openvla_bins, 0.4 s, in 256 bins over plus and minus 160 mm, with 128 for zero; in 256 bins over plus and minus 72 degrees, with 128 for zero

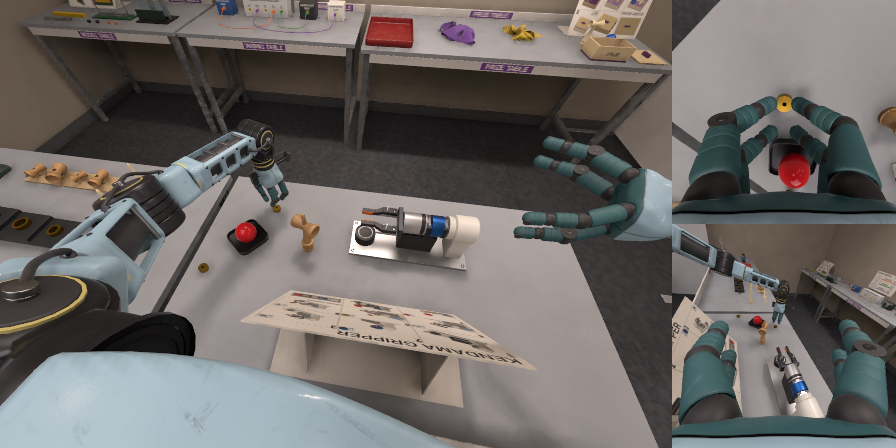R 283 -50 354, -84 -29 46, 47 -82 33, 112, tips 19 -66 131, 19 66 131, -19 66 131, -19 -66 131. L -193 -83 797, 0 59 81, 74 55 -40, 14, tips 18 15 131, 19 -15 131, -19 -15 131, -19 15 131. Base. Camera 1481, 0 -59 -81

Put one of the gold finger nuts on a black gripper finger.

128 128 128 128 128 128 255 128 128 128 128 128 128 128 128 128 128 128 128 127 151 156 128 128 128 32 128 128 128 128 128 128 128 128 128 128 128 128 128 128 128
